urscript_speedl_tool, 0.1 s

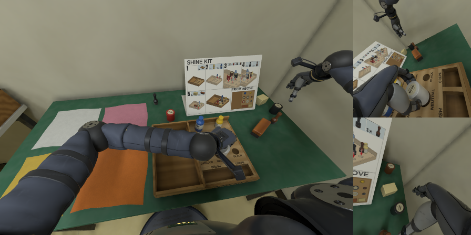R 560 382 501, 0 100 0, 47 0 88, 96, tips 15 -12 123, 21 106 124, 4 106 125, -13 107 122, -28 104 102. L 189 459 243, 18 97 15, -74 23 -63, 42, tips 15 -17 124, 24 -74 125, 7 -74 125, -10 -43 56, -22 -41 51. Base. Head -12 49. Camera 544, 0 75 66, 100 0 0

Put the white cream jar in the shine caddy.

speedl(in_tool([0.000, 0.000, 0.000, 0.00, 0.00, 0.00]), a=5) # right
rq_move(0) # right
set_thumb([0.000, 0.000, 0.000]) # right
set_index([0.000, 0.000, 0.000]) # right
set_middle([0.000, 0.000, 0.000]) # right
set_ring([0.000, 0.000, 0.000]) # right
set_little([0.000, 0.000, 0.000]) # right
speedl(in_tool([0.000, 0.001, 0.011, 0.00, 0.00, 0.00]), a=5) # left
rq_move(182) # left
set_thumb([0.000, 0.000, 0.000]) # left
set_index([0.000, 0.000, 0.000]) # left
set_middle([0.000, 0.000, 0.000]) # left
set_ring([0.000, 0.000, 0.000]) # left
set_little([0.000, 0.000, 0.000]) # left
set_base([0.000, 0.000, 0.00])
set_head([0.00, 0.00])
